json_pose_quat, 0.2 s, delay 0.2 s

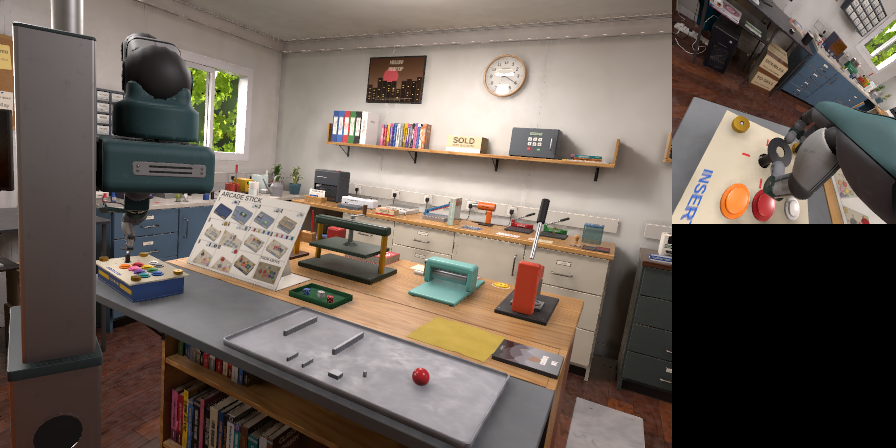R 126 584 97, 0 0 -100, 14 99 0, 19, tips 17 22 107, 17 69 108, 6 44 66. Base. Camera -138 -836 452, 58 80 -16, 82 -57 9
{"arm": {"position": [0.126, 0.584, 0.097], "rotation": [0.001, 0.068, 0.998, 0.002], "gripper": 0.019, "thumb": [0.017, 0.022, 0.107], "index": [0.017, 0.069, 0.108], "middle": [0.006, 0.044, 0.066]}, "base": [0.000, 0.000, 0.000]}

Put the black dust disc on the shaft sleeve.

{"arm": {"position": [0.125, 0.584, 0.094], "gripper": 0.017, "thumb": [0.016, 0.023, 0.106], "index": [0.017, 0.066, 0.107], "middle": [0.006, 0.043, 0.068]}}
